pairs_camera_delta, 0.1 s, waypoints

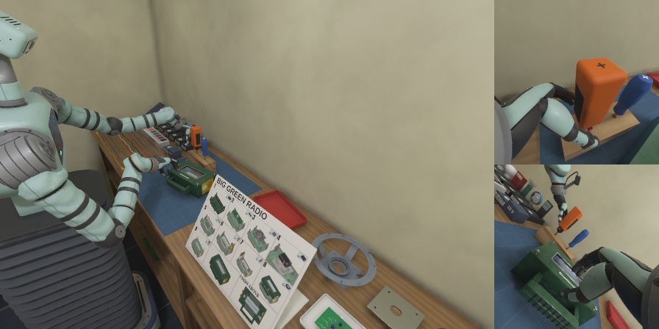R -349 34 1129, 22 61 76, 56 -72 42, 34, tips 13 16 104, 17 63 105, 4 62 105. L -290 -124 1365, 32 93 -18, -75 13 -65, 72, tips 13 3 104, 18 -81 106, 3 -82 105. Base. Camera 738, 4 -86 -51

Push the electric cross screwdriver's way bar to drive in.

R: position x=+0 y=+0 z=+1 rotation rx=-0.2 ry=-0.5 rz=+0.0 grip=+1 thumb thumb_x=+0 thumb_y=+0 thumb_z=+0 index index_x=+0 index_y=+0 index_z=+0 middle middle_x=+0 middle_y=+0 middle_z=+0 | L: position x=+12 y=+14 z=-8 rotation rx=+0.2 ry=-0.1 rz=+0.0 grip=-1 thumb thumb_x=+0 thumb_y=+0 thumb_z=+0 middle middle_x=+0 middle_y=-1 middle_z=+0 | base forward=+0 left=+0 turn_left=+0.0
